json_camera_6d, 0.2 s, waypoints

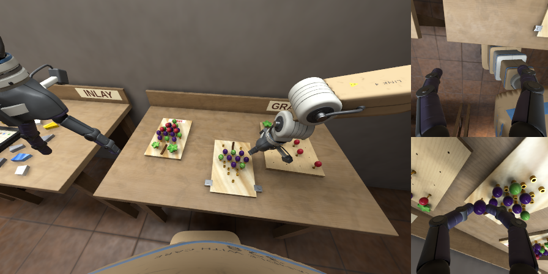R 208 49 557, -2 33 94, -86 47 -18, 18, tips 0 -17 146, 0 17 146. L -272 27 294, 0 67 75, 100 0 1, 126, tips 0 75 146, 0 -74 147. Base. Camera 558, 0 -66 -75
{"right": {"position": [0.208, 0.049, 0.557], "rotation": [0.507, 0.816, -0.278, -0.862, 0.472, -0.185], "gripper": 0.018, "thumb": [0.000, -0.017, 0.146], "index": [0.000, 0.017, 0.146]}, "left": {"position": [-0.272, 0.027, 0.294], "rotation": [-0.006, -0.746, 0.666, 1.000, -0.003, 0.005], "gripper": 0.126, "thumb": [0.000, 0.075, 0.146], "index": [0.000, -0.074, 0.147]}, "base": [0.000, 0.000, 0.000]}

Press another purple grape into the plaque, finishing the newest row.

{"right": {"position": [0.113, 0.068, 0.541], "rotation": [0.522, 0.810, -0.269, -0.853, 0.483, -0.199], "gripper": 0.004, "thumb": [0.000, -0.004, 0.141], "index": [0.000, -0.002, 0.138]}, "left": {"position": [-0.272, 0.027, 0.294], "rotation": [-0.006, -0.746, 0.665, 1.000, -0.004, 0.004], "gripper": 0.126, "thumb": [0.000, 0.075, 0.146], "index": [0.000, -0.074, 0.147]}, "base": [0.000, 0.000, 0.001]}
